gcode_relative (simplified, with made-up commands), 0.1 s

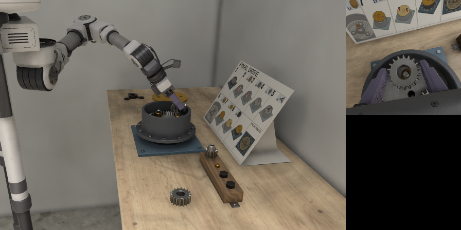R 697 -148 148, 58 -19 -79, -31 -95 0, 58. Base. Camera 67 -1140 574, 48 79 -37, 86 -51 4

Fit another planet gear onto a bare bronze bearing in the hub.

G91 G1 X0.2 Y0.3 Z-4.4 A0.0 B0.0 C0.0 S47.5
